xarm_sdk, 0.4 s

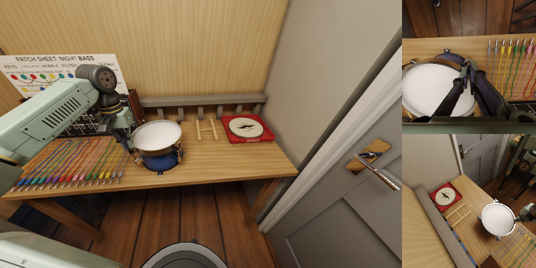R 680 142 175, 0 0 -100, 23 97 0, 4. Head -16 39. Camera 238 -24 532, 75 -21 -63, -28 -96 0
arm.set_servo_cartesian([679.8, 142.5, 175.1, 179.9, 0.2, 166.7])
arm.set_gripper_position(25)
head.move(-16.0, 39.0)

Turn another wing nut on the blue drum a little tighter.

arm.set_servo_cartesian([679.8, 142.4, 175.2, 179.9, 0.2, 165.5])
arm.set_gripper_position(124)
